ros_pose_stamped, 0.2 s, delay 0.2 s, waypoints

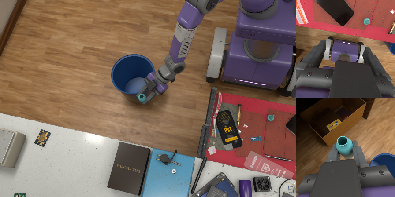R 524 -533 629, 57 -54 -62, -60 -79 12, 34. L 480 66 868, 0 0 -100, 0 -100 0, 94. Camera 903 -308 1762, -31 -17 -93, -24 97 -9
right_pose: {position: {x: 0.5240, y: -0.5325, z: 0.6292}, orientation: {x: 0.861, y: -0.264, z: 0.391, w: 0.191}}
right_gripper: {position: 0.0341}
left_pose: {position: {x: 0.4799, y: 0.0661, z: 0.8685}, orientation: {x: 1.000, y: 0.000, z: 0.000, w: 0.000}}
left_gripper: {position: 0.0940}

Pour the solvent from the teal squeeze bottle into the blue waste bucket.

right_pose: {position: {x: 0.4733, y: -0.5981, z: 0.5733}, orientation: {x: 0.874, y: -0.251, z: 0.351, w: 0.223}}
right_gripper: {position: 0.0323}
left_pose: {position: {x: 0.4799, y: 0.0662, z: 0.8685}, orientation: {x: 1.000, y: 0.000, z: 0.000, w: 0.000}}
